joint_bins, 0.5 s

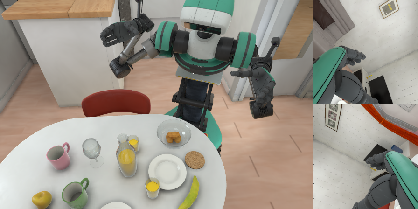R joints 67 43 -2 143 16 -93 130, 505 -259 1226, 89 43 17, 44 -90 -4, 96, tips 15 -12 123, 21 106 124, 4 106 125, -13 107 122, -28 104 102. L joints 52 27 0 137 21 -71 117, 568 193 1162, 70 -70 15, -71 -70 5, 96, tips 15 12 123, 21 -106 124, 4 -106 125, -13 -107 122, -28 -104 102. Torso joints 119. Camera 1109 88 1546, -67 -23 -70, -33 94 0

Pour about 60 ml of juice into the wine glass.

116 94 135 127 108 127 99 255 128 128 128 128 128 128 128 128 128 128 128 128 128 128 128 119 102 134 125 121 126 104 255 128 128 128 128 128 128 128 128 128 128 128 128 128 128 128 145
